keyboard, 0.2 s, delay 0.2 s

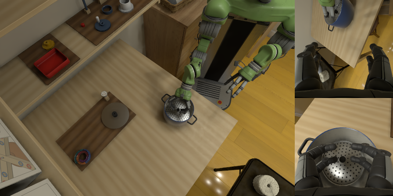R 138 980 355, -29 71 -64, -92 -1 40, 31, tips 18 -24 131, 18 24 131, -18 24 131, -18 -24 131. L 427 881 445, -57 70 -42, 30 66 69, 126, tips 18 74 147, 18 -74 147, -18 -74 147, -18 74 147. Base. Camera 1079, -3 91 41, 100 4 0

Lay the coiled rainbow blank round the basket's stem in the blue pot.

R> a37 r13 w8 e3 z25 thumb 0 -4 4 index 0 5 6 middle 0 4 6 ring 0 -5 6
